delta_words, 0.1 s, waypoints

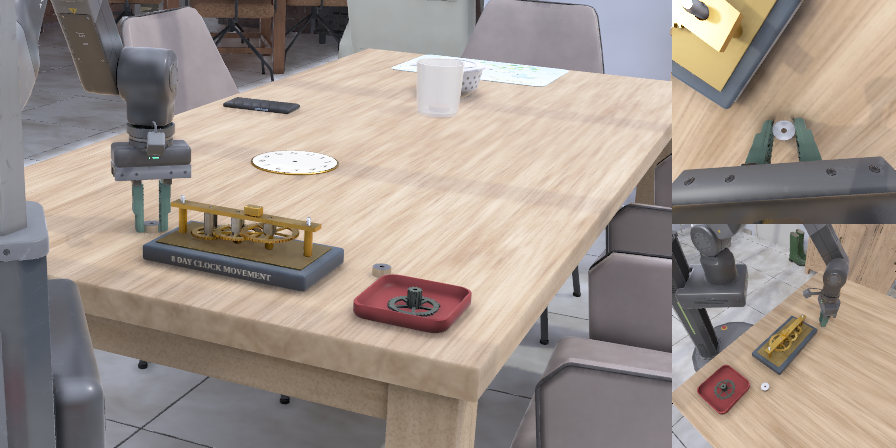R -256 528 1592, -1 100 0, -95 -1 -32, 25. Base. Camera 1301, 1 31 95, 100 -4 0

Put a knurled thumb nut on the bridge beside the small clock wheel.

R right 5 up 48 near 7 ccw 34 tipright 1 close 5 B500500500
